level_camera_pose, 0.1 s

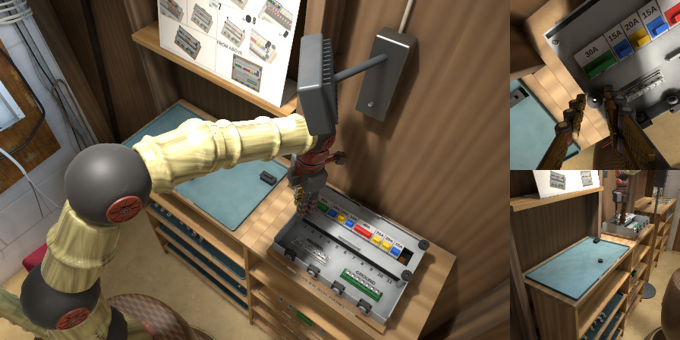R 113 812 510, -1 100 -1, 36 0 -93, 29. Base. Camera 919, -1 79 61, 100 1 0
R528703378499600499536500407029 B500500500

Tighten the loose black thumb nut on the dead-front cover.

R528703378499600499535500406018
